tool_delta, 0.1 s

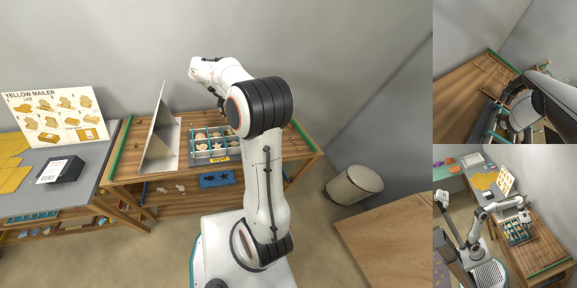R 74 506 643, 4 100 0, 99 -4 15, 34, tips 21 38 177, 34 94 178, 9 94 178, -14 57 94, -30 55 85. Base. Camera 652, 0 77 64, 100 0 0

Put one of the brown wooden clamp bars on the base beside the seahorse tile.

R525554506502501499501t500500500i500500500m500500500r500500500l500500500 B500500500
